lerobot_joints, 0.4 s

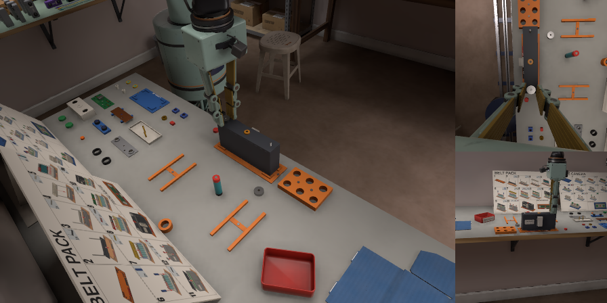R joints 33 33 120 0 28 -24, 572 -350 121, 0 0 -100, -15 -99 0, 31. Torso joints 144. Base. Camera 1051 -761 606, -54 46 -71, 71 70 -9
{"j1.pos": 32.9, "j2.pos": 32.6, "j3.pos": 119.8, "j4.pos": 0.1, "j5.pos": 27.8, "j6.pos": -24.4, "grip.pos": 18, "t1.pos": 143.7, "forward.pos": 0.0, "left.pos": 0.0, "turn_left.pos": 0.0}

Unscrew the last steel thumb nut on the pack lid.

{"j1.pos": 32.9, "j2.pos": 32.6, "j3.pos": 119.8, "j4.pos": 0.3, "j5.pos": 27.7, "j6.pos": 12.8, "grip.pos": 18, "t1.pos": 143.7, "forward.pos": 0.1, "left.pos": 0.0, "turn_left.pos": 0.0}
